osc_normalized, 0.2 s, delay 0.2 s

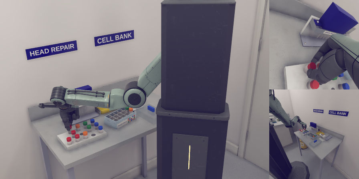R 81 630 69, 0 0 -100, 99 15 0, 8, tips 20 36 148, 21 73 150, 8 53 84, -14 49 75. Base. Camera -1081 -27 821, 89 23 -40, 23 -97 -4

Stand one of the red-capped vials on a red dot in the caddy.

[0.049, -0.035, 0.164, 0.000, 0.000, 0.000, 1.00, 0.000, 0.000, 0.000, 0.000, 0.000, 0.000, 0.000, 0.000, -0.009, 0.000, 0.006, -0.006, 0.000, 0.000, 0.000]
